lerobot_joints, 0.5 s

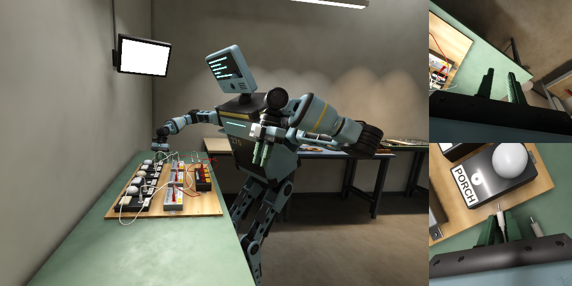R joints 101 83 -94 105 99 -51 141, 463 -423 10, 26 34 -90, 80 -60 0, 21. L joints 148 89 -95 127 -81 102 -139, 367 418 244, 20 1 -98, -3 100 0, 27. Torso joints 413. Base. Camera 849 909 443, -51 -83 -21, -86 51 5
{"right_j1.pos": 101.1, "right_j2.pos": 83.3, "right_j3.pos": -93.8, "right_j4.pos": 104.8, "right_j5.pos": 99.5, "right_j6.pos": -51.1, "right_j7.pos": 141.5, "right_grip.pos": 19, "left_j1.pos": 147.7, "left_j2.pos": 89.0, "left_j3.pos": -94.8, "left_j4.pos": 127.4, "left_j5.pos": -80.7, "left_j6.pos": 102.0, "left_j7.pos": -139.3, "left_grip.pos": 24, "t1.pos": 412.9, "forward.pos": 0.0, "left.pos": 0.0, "turn_left.pos": 0.0}

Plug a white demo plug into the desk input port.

{"right_j1.pos": 100.9, "right_j2.pos": 83.4, "right_j3.pos": -93.9, "right_j4.pos": 104.7, "right_j5.pos": 99.5, "right_j6.pos": -50.9, "right_j7.pos": 141.2, "right_grip.pos": 0, "left_j1.pos": 147.7, "left_j2.pos": 89.0, "left_j3.pos": -94.8, "left_j4.pos": 127.3, "left_j5.pos": -80.7, "left_j6.pos": 102.0, "left_j7.pos": -139.3, "left_grip.pos": 24, "t1.pos": 412.9, "forward.pos": 0.0, "left.pos": 0.0, "turn_left.pos": 0.0}
